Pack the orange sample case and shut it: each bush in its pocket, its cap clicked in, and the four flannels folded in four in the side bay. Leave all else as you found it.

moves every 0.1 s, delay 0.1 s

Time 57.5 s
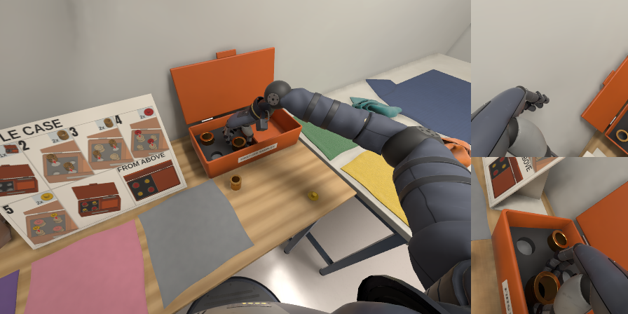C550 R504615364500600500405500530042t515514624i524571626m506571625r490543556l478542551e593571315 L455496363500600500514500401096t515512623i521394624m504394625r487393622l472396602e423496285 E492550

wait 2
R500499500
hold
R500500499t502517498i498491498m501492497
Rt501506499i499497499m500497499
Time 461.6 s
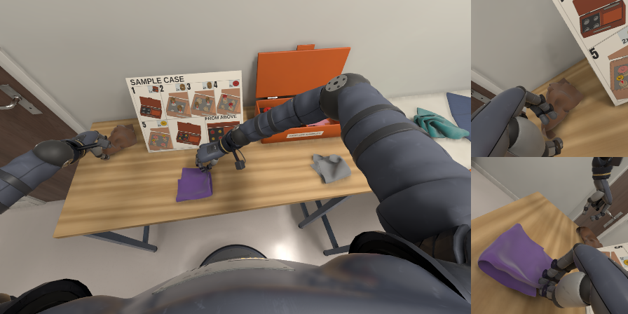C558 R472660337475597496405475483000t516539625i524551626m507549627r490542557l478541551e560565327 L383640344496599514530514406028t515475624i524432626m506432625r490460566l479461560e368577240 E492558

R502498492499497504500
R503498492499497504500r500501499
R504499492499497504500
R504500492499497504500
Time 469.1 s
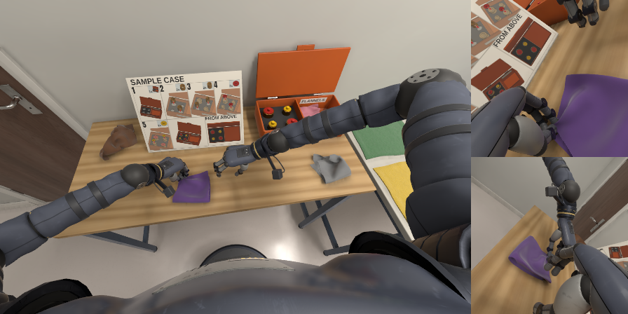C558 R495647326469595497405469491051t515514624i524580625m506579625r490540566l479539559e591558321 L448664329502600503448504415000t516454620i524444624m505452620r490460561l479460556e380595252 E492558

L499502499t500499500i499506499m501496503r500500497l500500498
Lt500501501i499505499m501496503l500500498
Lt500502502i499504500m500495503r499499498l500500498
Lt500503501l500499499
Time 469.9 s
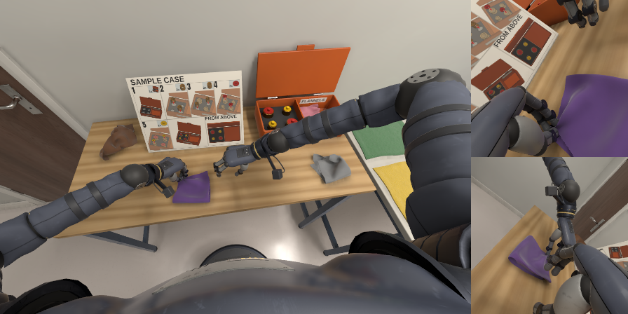C558 R495647326469595497405469491051t515514624i524580625m506579625r490540566l479539559e591558321 L448664329502600504448504415000t515460623i524446625m506447624r490459559l478460554e380595252 E492558

L499499499t500501500r500501503
L498493498m501498501l500501502
L497487499499499500500r500500502l500500502
L495482500499497500500t500501501r500500502
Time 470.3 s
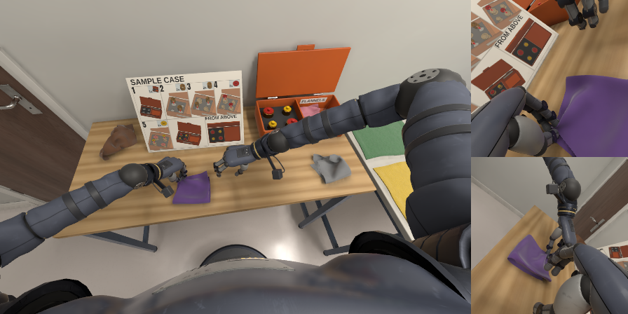C558 R496647326469595497405469491051t515514624i524580625m506579625r490540566l479539559e592558320 L447661329502600503449503414000t515461624i524447625m506445625r490460562l478461557e379593252 E492558

L494480499499496501500
L492481499499495501500
L492483499498495501500r500500501
L493485499498495501500t501499500m500501501l500501501
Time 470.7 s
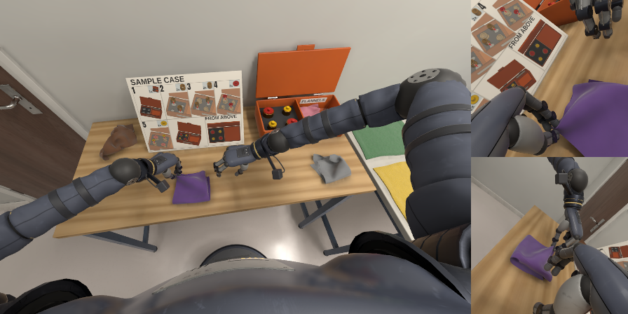C558 R495647326469595497405469491051t515514624i524580625m506579625r490540566l479539559e591557321 L444654328501600501454501411001t514462625i524447625m507445625r490460564l478460558e377590251 E492558

L495490500499496501500
Lm500501500
L500499500i500501500
hold
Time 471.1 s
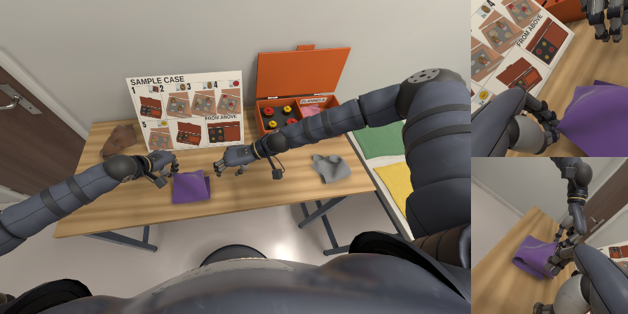C558 R495647326469595497405469491051t515514624i524580625m506579625r490540566l479539559e591558320 L443651328500600500458500409000t515461625i524447626m507446625r490460565l478461559e376589251 E492558

hold
R493502502500499499500t500506500i500495500m500496500
R485504505 Lt500499500m500501500
R478505507500498499500i500495500m500496500 Li500501500
R475506509t500503500i500496500m500496500
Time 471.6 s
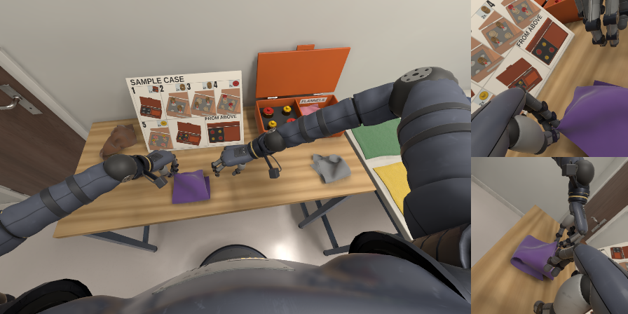C558 R491648327470595497405470490042t515519624i524575625m506576625r490540566l479539559e585558323 L443651328500600500457500409000t515461625i524448626m507446625r490460565l478461559e376589251 E492558

R474507509501498499500t500505499m500498500r500500499
R474507509501498499500t500502500m500498500r499500500 Lt500498499i500502499
R474506509500498499500t500505499i499497500m500498500
R474507509500498499500t501512498i499494499m500494499r500500497l501501498 Lm500501500
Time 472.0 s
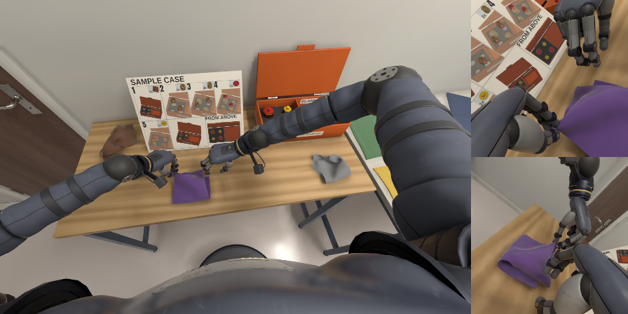C558 R480651331471596496405471486035t515522624i524572625m506573625r490540566l479539559e572560326 L443651328500600500457500409000t515461625i524448625m507446625r490460565l478461559e376589251 E492558

R474508509t500499500i500501500m500500501r501500500l501500500
R475509508501498498500r500500501l500500501 Li499501500
R480514506501498496500m500503501r500500502
R486520503502498494500
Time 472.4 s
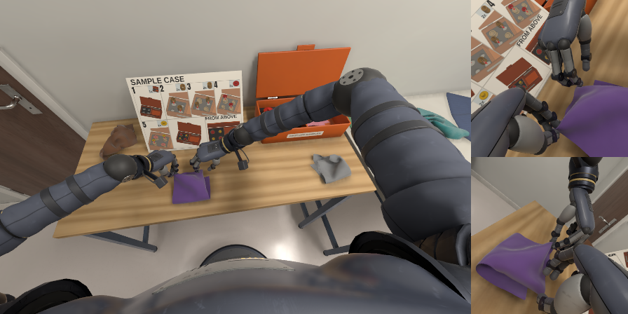C558 R470655335474596495405474483033t515524624i524572625m506572626r490540566l479539559e558562327 L443651328500600500457500409000t515461624i524448626m507447625r490460565l478461559e376589251 E492558

R491521500502499493500
R495516500501499494500e484507498
R498508500501500497500e494506499
R500503500
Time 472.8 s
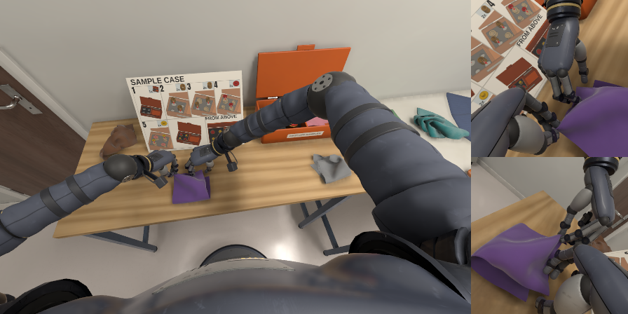C558 R467663335483598496403482481036t515522624i524573625m506573626r490540566l478539560e551564327 L443651328500600500457500410000t515461624i524448626m507447625r490460565l478461559e377589251 E492558

hold
hold
Rt500504500i500496500m500495500
hold
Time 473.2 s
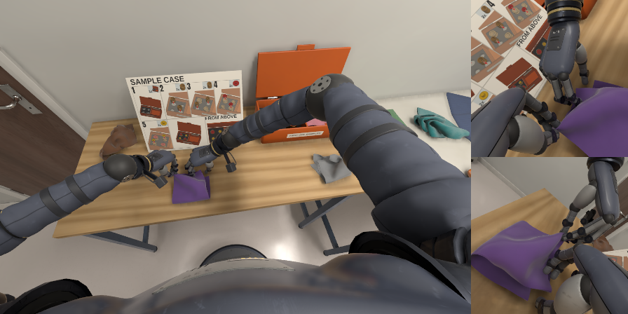C558 R466663335483598497403482482035t515522624i524572625m506572626r490540566l478539560e551564327 L443651328500600500457500409000t515461624i524448626m507447625r490460565l478461559e376589251 E492558

Rt500504500i500496500m500494500
Rt500504500i500496500m500494500
Ri500496500m500494500
Rt500503500i500496500m500494499
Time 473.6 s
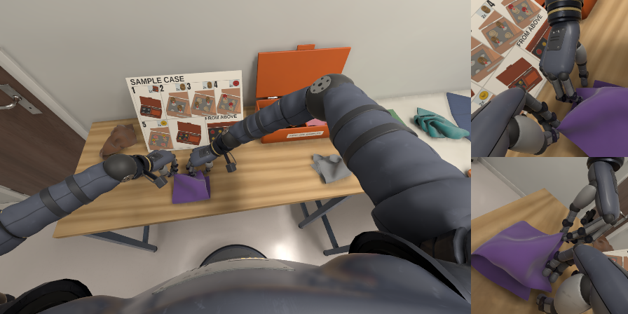C558 R466663335483598497403482482023t515528624i524567625m506564626r490540566l478539560e551564327 L443651328500600500457500409000t515461624i524448626m507447625r490460565l478461559e376589251 E492558

Rt500503500i500495500m500494499
Rt500503500i500496500m500495500
Rt500504500i500495500m500496500
Rt500504500i500495500m500496500
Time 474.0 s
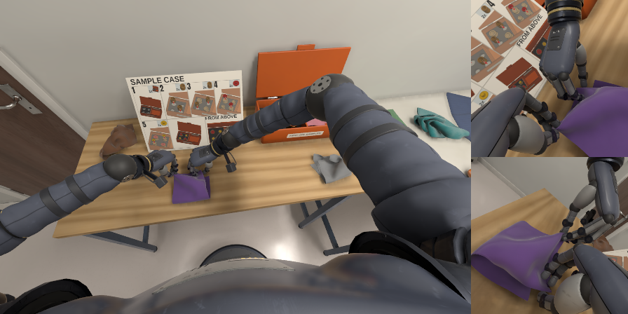C558 R467663335483598497403482482014t515531624i524562625m506558625r490540566l478539560e551564327 L443651328500600500457500409000t515461624i524448626m507447625r490460565l478461559e376589251 E492558

Rt500504500i500495500m500495500
Rt499504500i500495500
Rt499504500i500494500m500495500
Rt500504500i500494500m500495500
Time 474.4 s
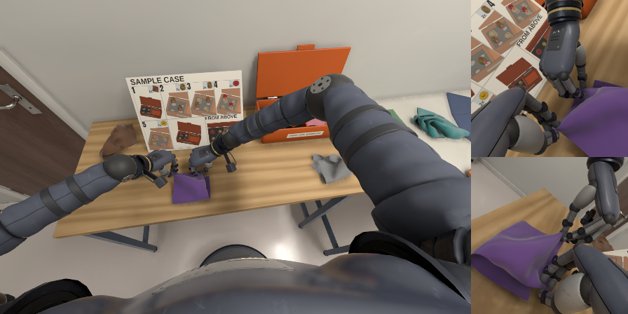C558 R467663335483598497403482482004t515536624i524556626m506553625r490540566l478539560e551564327 L443651328500600500457500409000t515461624i524448626m507447625r490460565l478461559e376589251 E492558

Rt500504500i500494500m500495500
Rt500505500i500493499m500495500
Rt500506499
Rt500504499i499496499m500497499
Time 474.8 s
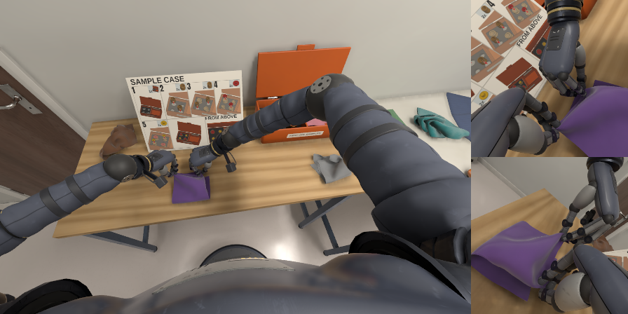C558 R466663335483598497403482482000t515535626i525551626m507550627r490540566l478539560e551564327 L443651328500600500457500409000t515461624i524448626m507447625r490460565l478461559e376589251 E492558

Rt501513496i497493497m499493496r500500499l501500499
Rt502521493i496489496m498489494r500500497l501500497
Rt502527490i495487495m498487493
Ri496488495r500500497l501500497
Rr500500497l501500497
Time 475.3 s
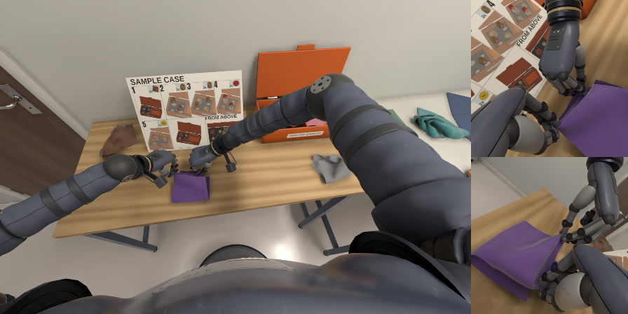C558 R466663335483598497403482482000t514536625i523550626m505549626r490540564l479539557e551564327 L443651328500600500457500409000t515461624i524447626m507447625r490460565l478461559e376589251 E492558

hold
Rr500500497l500500498
Rr500500497l500500498
Rt503525490l500500498
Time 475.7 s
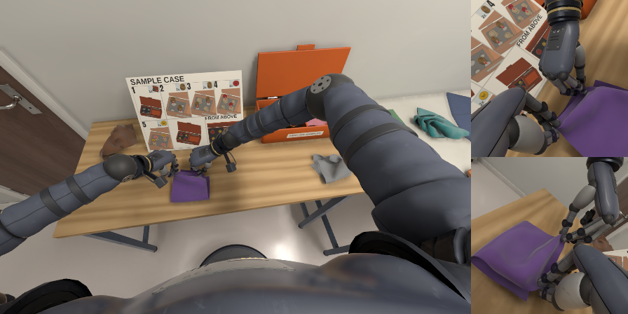C558 R467663335483598497403482482000t514538625i525547624m506548626r490540560l479539554e551564327 L443651328500600500457500409000t515461624i524447626m507447625r490460565l478461559e376589251 E492558

R502497497501500502500r500501497l500501498 L501499497501500500500
R504492493503500504500 L502498493503500500500
R506487490505500507500 L503497490505500501500
R507483488506500508500r499501499l500501499 L504496489506500501500
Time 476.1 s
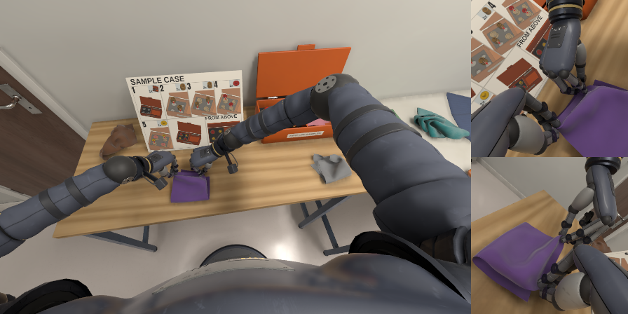C558 R468661333479598500404479481000t514538625i525546624m506547626r491541557l479540552e558565327 L444650327500600503457503410000t515461624i524447626m507447625r490460565l478461559e376589248 E492558

R507483487506500508500 L505496488506500501500
R506483487506500508500r499501499l500501499 L504496488506500501500
R506485486506500507500r500502499l500501499 L504496488506500501500
R506486485506500505500 L504495487506500500500
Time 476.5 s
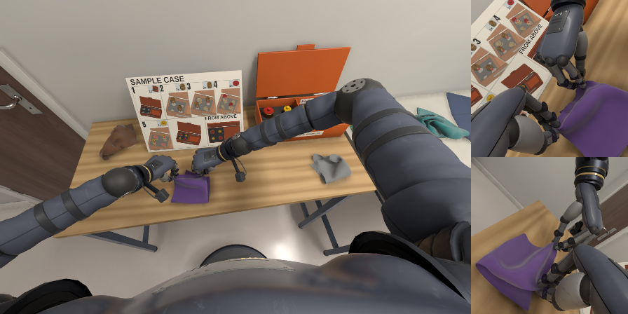C558 R470653328468594509407470479000t514538625i525546624m506547626r490542556l478541551e572568325 L445649322498599512458510410000t515461624i524448626m507447625r490460565l478461559e375590243 E492558

R506487483506500504500 L504494485505500500500
R506488482507500503500 L504493484505500501500
R505489482507500502500 L505493484505500501500e497496488
R505490481507500501500 L505494484506500501500e497496488
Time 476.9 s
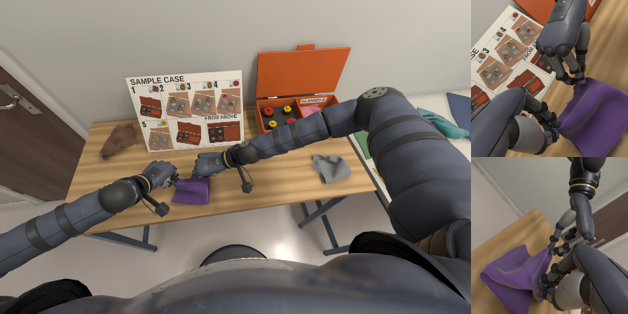C558 R472648322463591518409468476000t514538625i525546624m506547626r490543556l478542550e580570322 L447646316497598520457517411000t515461624i524448626m507447625r490460565l478461559e374589237 E492558

R505492481507500501500 L504495483506500501500e498498486
R505494480506499501500 L504496482505500501500
R505495479506499501500 L504496481505500501500
R505497478506500501500 L504498480505500501500
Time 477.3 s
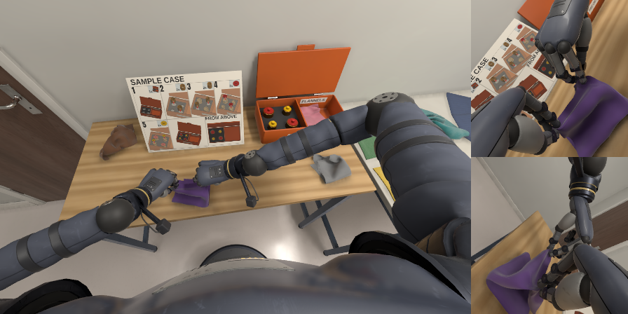C558 R474645314461588527409469472000t514538625i525546624m506547626r490543556l478542550e584572320 L449644309496596528457524413000t515461624i524448626m507447625r490460565l478461559e373588231 E492558

R504498479506500501500 L504499480504500500500
R504499479506500500500 L504500480504500500500
R504500480506500500500 L503501481504500501500
R503501481505500501500 L503501483504500501500
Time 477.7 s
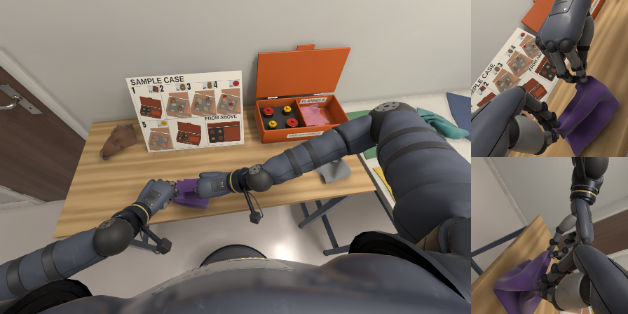C558 R476644305461585535409471470000t514538625i525546624m506547626r490543556l478542550e586577318 L450643301495594534457529415000t515461624i524448626m507447625r490460565l478461559e373588224 E492558

R502500488503500501500e501506497 L502500489
R501500495 L501500495
hold
hold
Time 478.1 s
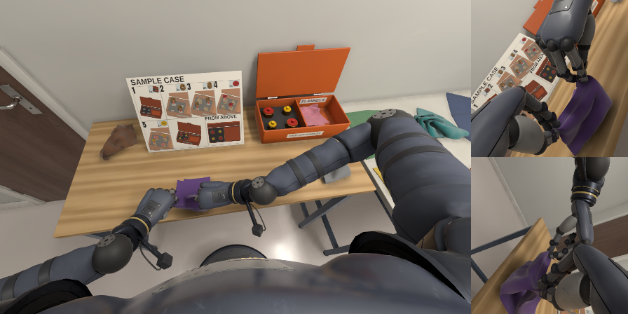C558 R477644301460583538410471468000t514538625i525546624m506547626r490543556l478542550e587579317 L451643297495593537457531415000t515461624i524448626m507447625r490460565l478461559e373587222 E492558

hold
hold
hold
hold
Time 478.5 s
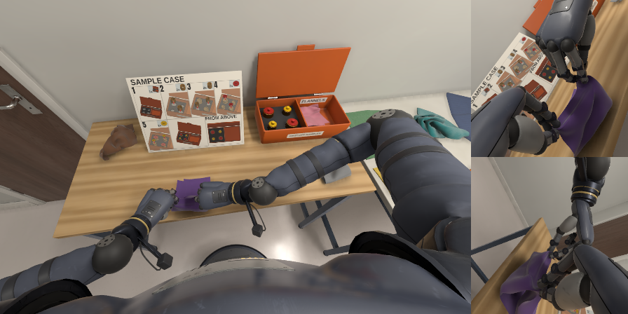C558 R477644301460584538410471468000t514538625i525546624m506547626r490543556l478542550e587579317 L451643297495593537457531415000t515461624i524448626m507447625r490460565l478461559e373587222 E492558

hold
hold
hold
hold
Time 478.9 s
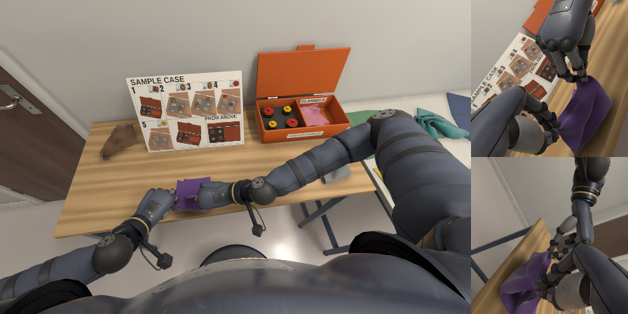C558 R477644301460584538410471468000t514538625i525546624m506547626r490543556l478542550e587579317 L451643297495593537457531415000t515461624i524448626m507447625r490460565l478461559e373587222 E492558

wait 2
Lt500499500m500499500
Lt500503500i500497500m500495500r500500501
Lt500509500i500489500m500490500l501500501
Lt500512500i500484501m500488500r500500501
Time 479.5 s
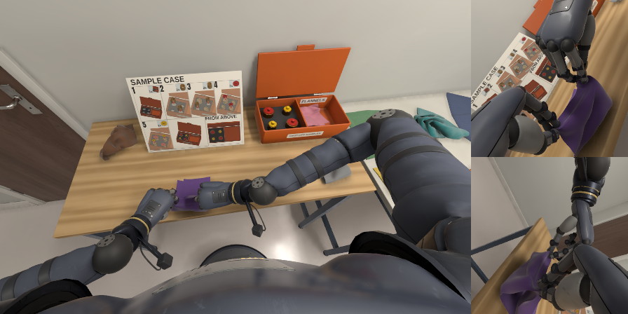C558 R477644301460584538410471468000t514538625i525546624m506547626r490543556l478542550e587579317 L451643297495593537457531415004t515463624i524445626m507443625r490460565l478461559e373587222 E492558

Li500489499m500491500r500500501
Li500495499
hold
hold
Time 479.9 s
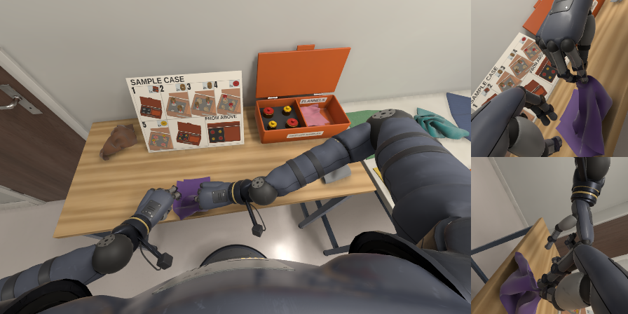C558 R477644301460584538410471468000t514538625i525546624m506547626r490543556l478542550e587579317 L451643297495593537457531415024t515473624i524434625m507434625r490460566l479461559e373587222 E492558

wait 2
R502499500499503500500 L496499499
R504499500497506501500 L492497499
R506499500494509501500 L487494499500501500500
R507498500493511502500 L485493499500502500500
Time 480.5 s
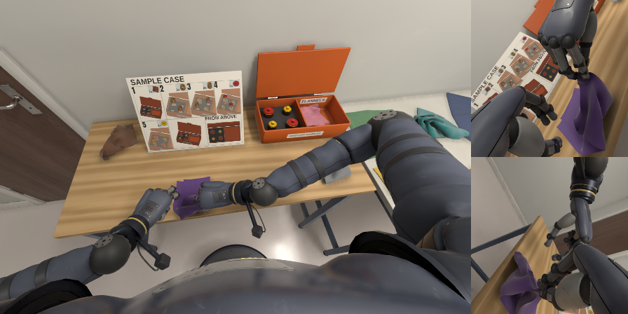C558 R478644301462584537408469475000t514538625i525546624m506547626r490543556l478542550e589580315 L449643297495593537457531415024t515473624i524434625m507434625r490460566l479461559e371583221 E492558

R508498500493512502500 L488495504497505501500
R508499500493512501500 L493497511493509501500
R507499501494511501500 L497497516491512501500
R506499501495510501500 L501498518491513501500
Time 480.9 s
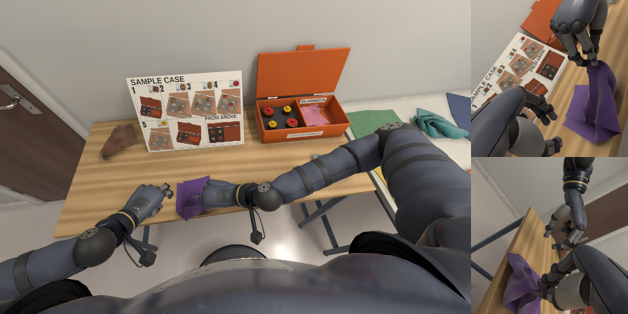C558 R481643301466588534406466494000t514538625i525546624m506547626r490543556l478542550e593585311 L444641300497595531448525418024t515473624i524434625m507434625r490460566l479461560e367575226 E492558

R506499500495509500500 L503499518491513502500
R507500500495509500500 L504499517490513501500
R506500501495509500500 L503498517490514501500
R506500500495508500500e503503496 L504498518490514501500
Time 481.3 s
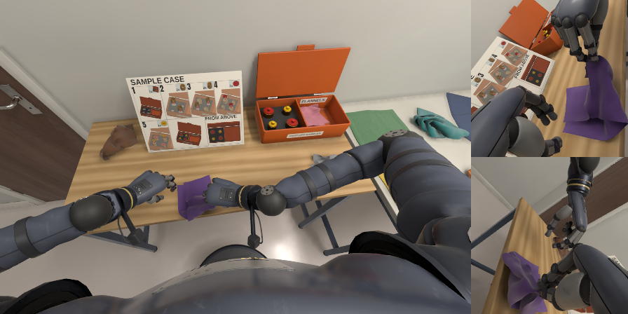C558 R484643301470590532407466510000t514538625i525546624m506547626r490543556l478542550e596587308 L446640307500598518433513427024t515473624i524434625m507434625r490460566l479461560e367574236 E492558

R506499501495508500500e503502497 L505500518491514501500
R506499501495509500500e503503496 L508501517491514501500
R506499501494510500500e503504496 L512503517492515502500
R507500500494509500500e503503496 L517506517494516502500
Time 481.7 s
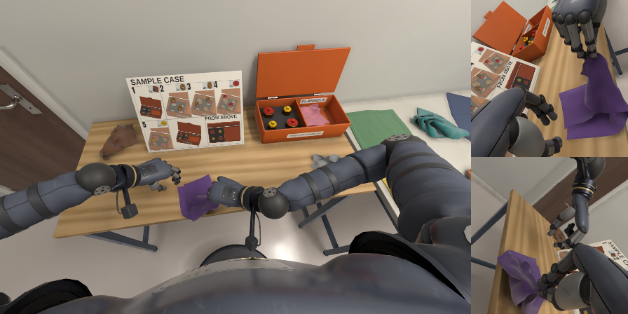C558 R487643301474592529409467524000t514538625i525546624m506547626r490543556l478542550e597588306 L448641314500600505419503442024t515473624i524434625m507434625r490460566l479461560e370576249 E492558

R507500501493509499500 L522509516496516502500
R507499501493509499500 L525510515497515502500
R506499501493509499500 L527512514498515502500
R506500501492508499500 L527512514499514502500
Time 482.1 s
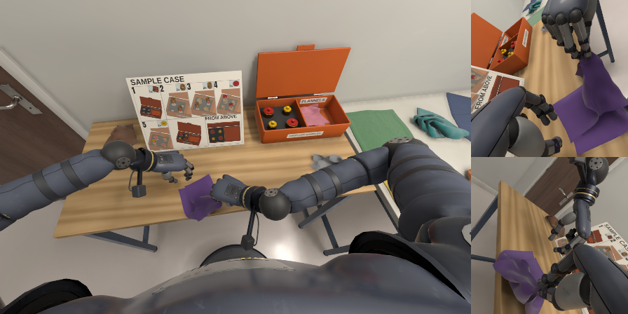C558 R490643301478595522413471539000t514538625i525546624m506547626r490543556l478542550e598589305 L457645320497600499408497462024t515473624i524434625m507434625r490460566l479461560e378583264 E492558

R506500501493508499500 L526512513500514502500
R505500501493508499500 L525511513500513502500
R504500500494506499500 L521510510500511502500
R503499501496504499500 L516507507500508502500e516502518
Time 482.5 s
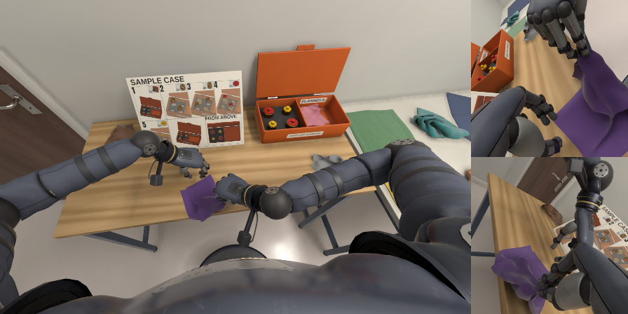C558 R492643301482597514418477552000t514538625i525546624m506547626r490543556l478542550e598589305 L468650326494600499402494481024t515473624i524434625m507434625r490460566l479461560e388588275 E492558

L508504504500504501500
hold
R500500499
hold
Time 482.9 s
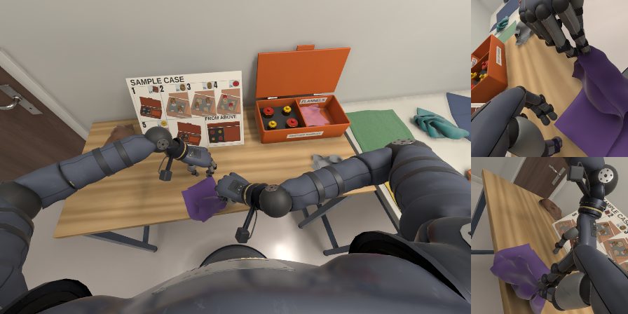C558 R493643302483598512419479555000t515538625i525546624m506546626r490543556l478542550e598589305 L471651327493600499401493487024t515473624i524434625m507434625r490460566l479461560e390588278 E492558

hold
hold
L503505501500497499500
L506511501500493499500
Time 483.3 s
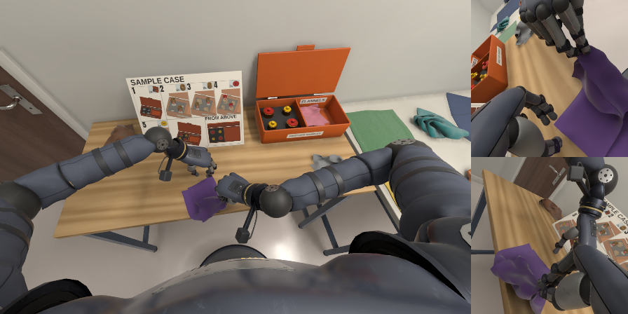C558 R493643302483598512419479555000t515538625i525546624m506546626r490543556l478542550e598589305 L472652328493600499401493485024t515473624i524434625m507434625r490460566l479461560e391588278 E492558

L509515501500490499500
L511518501501488499500
L511519501501487499500
L511519501501487498500
